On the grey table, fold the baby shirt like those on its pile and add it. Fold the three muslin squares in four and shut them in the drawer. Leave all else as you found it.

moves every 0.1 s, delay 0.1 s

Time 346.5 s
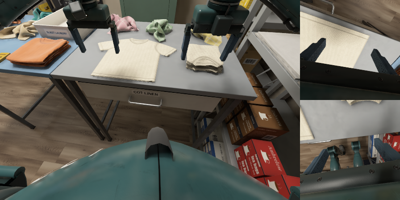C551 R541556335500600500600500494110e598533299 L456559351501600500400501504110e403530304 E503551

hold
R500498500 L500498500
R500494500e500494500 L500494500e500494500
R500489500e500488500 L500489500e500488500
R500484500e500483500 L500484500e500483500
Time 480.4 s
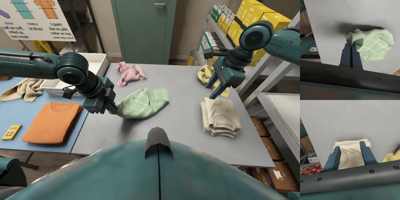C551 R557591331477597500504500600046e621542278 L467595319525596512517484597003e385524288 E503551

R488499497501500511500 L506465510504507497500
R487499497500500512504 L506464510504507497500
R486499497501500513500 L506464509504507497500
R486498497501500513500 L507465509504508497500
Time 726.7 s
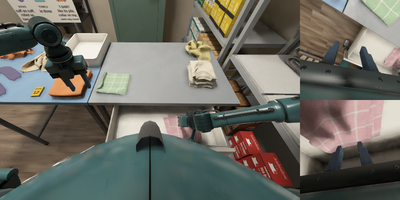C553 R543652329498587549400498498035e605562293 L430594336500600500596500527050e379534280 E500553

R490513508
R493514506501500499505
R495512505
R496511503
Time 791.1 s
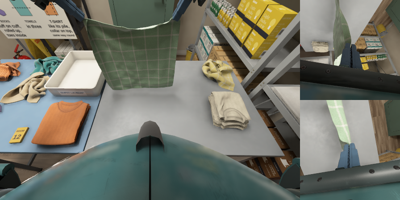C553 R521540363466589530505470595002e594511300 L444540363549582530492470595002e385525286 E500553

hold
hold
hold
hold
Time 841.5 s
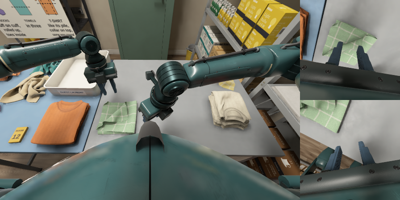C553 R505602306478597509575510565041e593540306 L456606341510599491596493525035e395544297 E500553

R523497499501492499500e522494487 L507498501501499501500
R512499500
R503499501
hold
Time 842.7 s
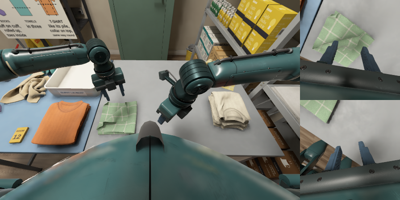C553 R513601306479597509569509571041e600539302 L463610333500600503587499549060e396545298 E500553

L510509483508484507500e509498507
L510510483508484507506e514503509
L509510483507485506500e513506508
L509511484506486506507
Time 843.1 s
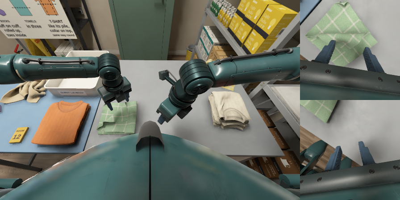C553 R513601306479597509569509572041e599539302 L466614327489599512576500565068e401546301 E500553

L508511486505488505500
L507511487504490504505
L505511490503493503500
L504511493502496502500
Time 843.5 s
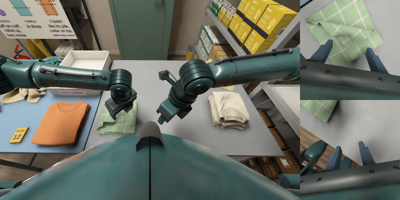C553 R513601306479597509569509572041e599539302 L469618322481597516565500576080e407549304 E500553

L503513495
L502514496
L502515497
L502514497
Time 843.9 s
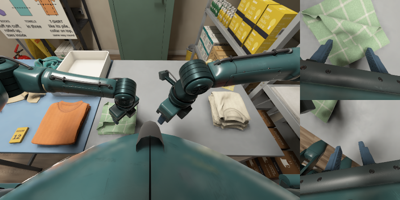C553 R513601306479597509569509572041e600539302 L471624320480596517564500577080e409553305 E500553

L501512498
L500511499
L499507500
L498504502
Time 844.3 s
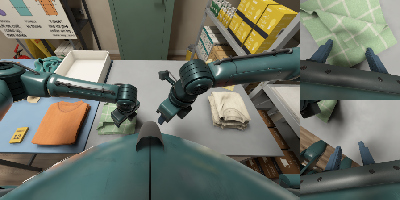C553 R513601306479597509569509572041e600539302 L471629320480596517564500577080e410556304 E500553

L496502504
L493502505500500500503
L492501506500500499503
L492500507500500499497
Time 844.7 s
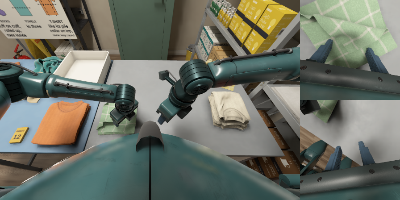C553 R513601306479597509569509572041e600539302 L468630321480597517564500577083e408555303 E500553

L491500508
L490500509500500500497
L489500510
L489500510
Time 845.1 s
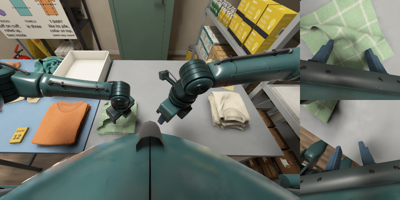C553 R513601306479597509569509572041e600539302 L463630326480597517564500577076e404554302 E500553

L489500509
L490500509500500501496
L492500508
L494500506500500500500
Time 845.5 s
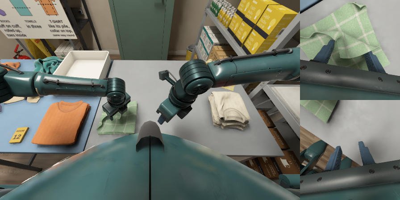C553 R513601306479597509569509571041e600539302 L460630329480596517564500577072e402553300 E500553

L496500503
hold
hold
hold
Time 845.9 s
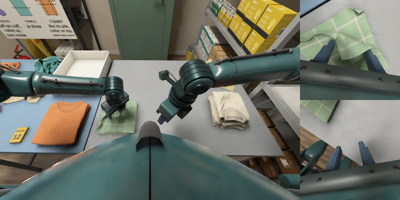C553 R513601306479597509569509571041e599539302 L459630330480597517564500577072e401553300 E500553

hold
hold
L500501499
hold
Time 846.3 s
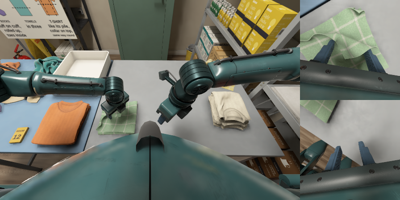C553 R513601306479597509569509571041e600539302 L459630330480597517564500577072e401553300 E500553

hold
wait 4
L496500503500500500492
L492500506500500500484
L490500509
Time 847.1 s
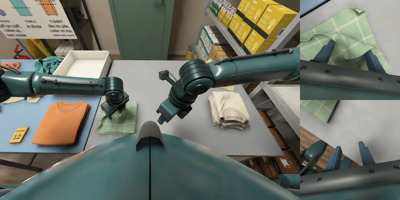C553 R513601306479597509569509572041e599539302 L457630331480597517564500577061e400553299 E500553

L489500510500500500487
L487500511
L486500512500500500490e494494497
L487500511500500500492
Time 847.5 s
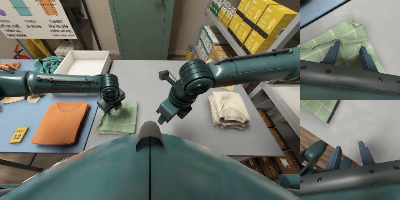C553 R513601306479597509569509572041e600539302 L452630335480597517564500577044e398551298 E500553

L487500511500500500496
L486500511
L486500512500500500491
L486500512
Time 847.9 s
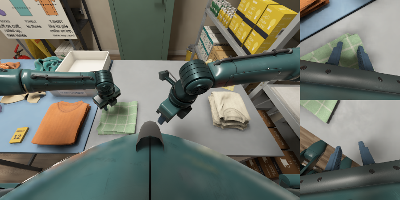C553 R513601306479597509569509571041e600539302 L446630339480597516564500577031e396550297 E500553

L486500511500500500494
L488499510
L490499510
L491495509
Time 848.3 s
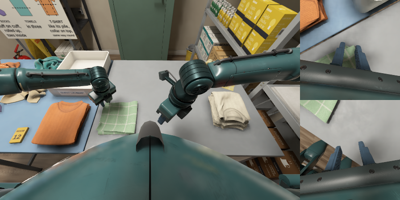C553 R513601306479597509569509571041e600539302 L440630345480597516564500577025e394550295 E500553

L493491507
L495486505
L497482504500500500503
L501480502500501499500
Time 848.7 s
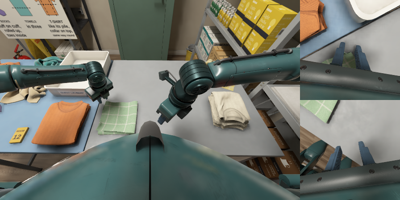C553 R513601306479597509569509572041e600539302 L438625347480597516564500577025e392547295 E500553

L506480501499503497503
L511478501497505495500
L514477501496507494500
L516476502496508492500
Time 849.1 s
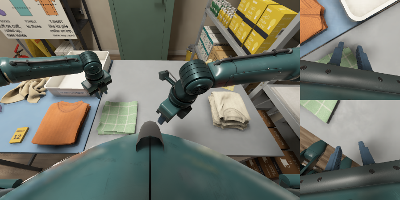C553 R513601306479597509569509572041e600539302 L441616347486598515568499573031e392544294 E500553

L516478501495507492505e500489501
L514481501496506493500
L511486501497506495500
L506492500
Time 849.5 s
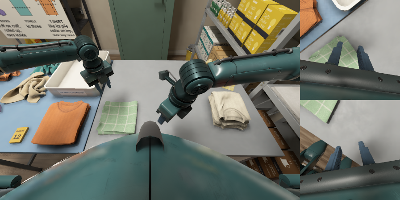C553 R513601306479597509569509571041e599539302 L447607348498599510575495566036e392540295 E500553

L502497500499501499500
hold
hold
hold
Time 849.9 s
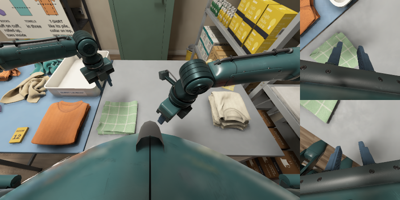C553 R513601306479597509569509572041e600539302 L448606348500600509576495564036e392540295 E500553

B499495500
B499488500
B500480500
B501474500
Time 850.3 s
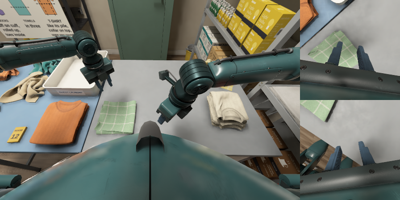C553 R513601306479597509569509571041e600539302 L448606348500600509576494564036e392540295 E500553

B500470500
B500469500
B500472500
B500476500
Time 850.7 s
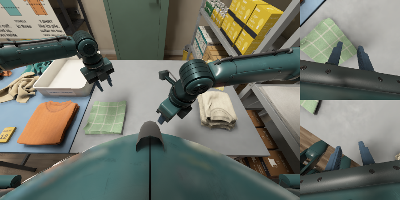C553 R513601306479597509569509572041e598539302 L448606348500600509576495564036e390540295 E500553

B500483500
B500491500
hold
hold
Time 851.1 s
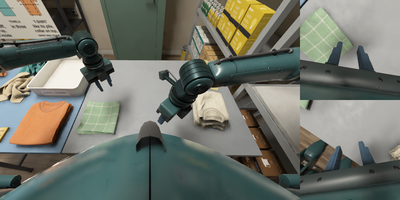C553 R513601306479597509569509572041e599539302 L448606348500600509576495564036e392540295 E500553

hold
hold
hold
hold
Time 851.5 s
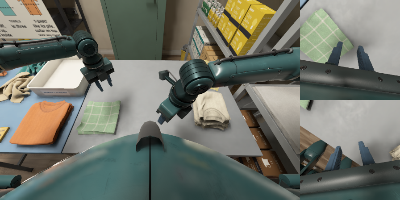C553 R513601306479597509569509571041e600539302 L448606348500600509576495564036e392540295 E500553

R500500501
R501501506500503500500
R502501511499507499500
R502501515499509499500
R502501517499510499500
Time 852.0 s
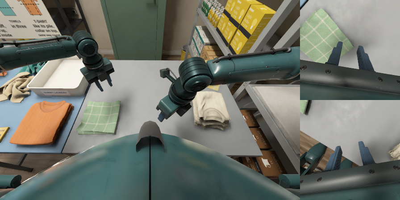C553 R514602311481598510576509564041e599539302 L448606348500600509576495564036e392540295 E500553

R502502519499511498500
R502503521499512498500
R502503523499512498500
R503502524499513498500
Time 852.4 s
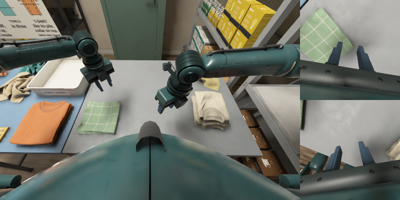C553 R515603319485598511585508551041e597540303 L448606348500600509576495564036e392540295 E500553

R503502525499514498500
R503502525498514499500
R504502525498515499500e493497504
R504502525499515498500
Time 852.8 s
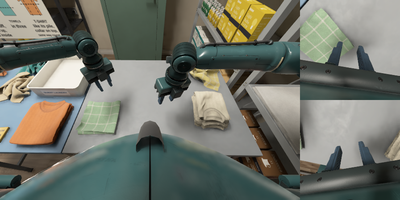C553 R517603330489599510595507531041e594539305 L448606348500600509576495564036e392540295 E500553

R504502526499515498500
R504502525499516498500
R506502524499516498500
R506501523498516498500
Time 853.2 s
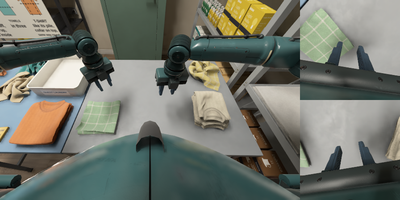C553 R519604341495599510600504509041e590539307 L448605348500600509576495564036e392540295 E500553

R506501522498515498500
R507501521499515497503
R509500519500516498500
R510500519500516498495
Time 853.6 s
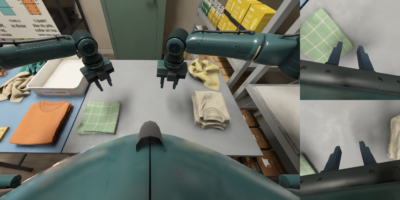C553 R522604350500600509599501485044e587540309 L448605348500600509576495564036e392540295 E500553

R513500519500517498500
R516500520500517498500
R519500521500518498500e496497502
R521500521500519498500e496496502
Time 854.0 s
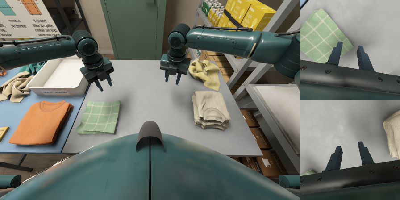C553 R529604358505600507591498460039e585539309 L448605348500600509576495564036e392540295 E500553

R522499520500519498500
R524500519500518498500
R525500518500518499503
R526500517500519498500
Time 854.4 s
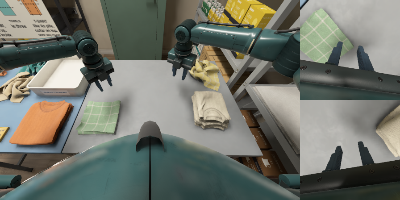C553 R540604367510599504574496433042e584540310 L448606348500600509576495564036e392540295 E500553

R526500515500518498497
R525500512500517498500
R525500509500516498500
R525500507500516498500
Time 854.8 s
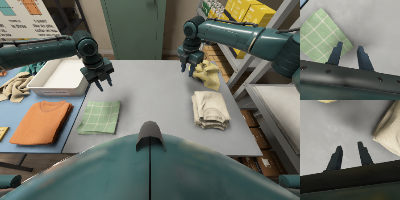C553 R550604372513599501557494418036e584540310 L448606348500600509576495564036e392540295 E500553

R525501505501515499500
R525501502502514500500e512498496
R526502501502514500500e513497495
R527503500502514500500
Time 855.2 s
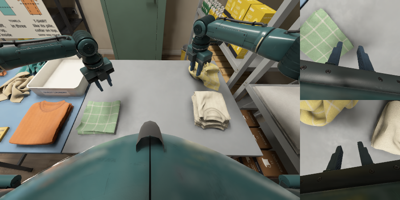C553 R562604373514599500535495407036e589539308 L448605348500600509576495564036e392540295 E500553

R528504500502514500500
R528505499502514500500
R528505499502513500500
R528505499502513500500
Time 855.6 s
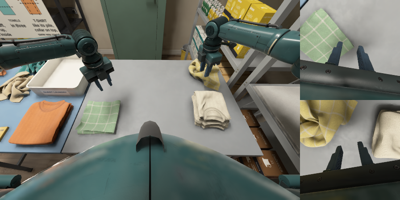C553 R573606373514599500518498402036e595540305 L448605348500600509576495564036e392540295 E500553

R527506498502513500500
R527507498501512500500
R525506498501511500500
R523505498502510500500
